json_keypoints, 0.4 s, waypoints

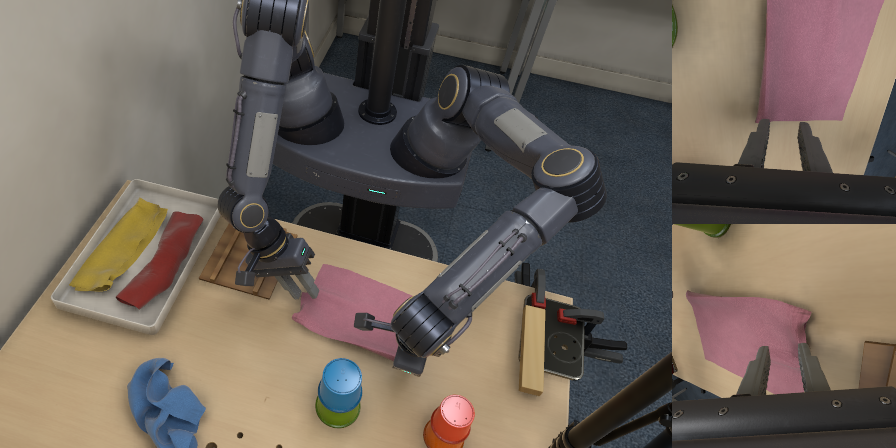R 463 -3 55, -1 49 -87, 3 -87 -49, 30. L 507 218 58, -38 0 -92, -92 1 38, 30. Base. Camera 1049 193 988, -63 -16 -76, -31 95 6
{"right": {"points": [463.7, -61.9, 159.3, 462.0, 18.9, 67.2, 463.4, -24.2, 42.7]}, "left": {"points": [552.5, 217.5, 168.6, 483.6, 217.8, 67.2, 529.9, 217.2, 48.1]}, "base": [0.0, 0.0, 0.000]}

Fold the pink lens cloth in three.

{"right": {"points": [462.1, -53.0, 187.0, 446.3, 17.8, 88.2, 460.7, -25.1, 67.7]}, "left": {"points": [523.0, 219.7, 188.2, 462.6, 220.9, 81.6, 510.3, 219.8, 66.3]}, "base": [0.0, 0.1, 0.000]}
